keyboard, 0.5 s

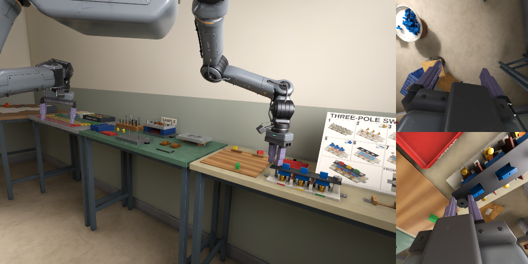R 325 268 783, 0 100 1, 49 1 -87, 29. L -591 157 871, -21 97 10, 90 15 41, 94. Base. Camera 334, 1 21 98, 100 -5 0

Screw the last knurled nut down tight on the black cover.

R> w1 e11 x29
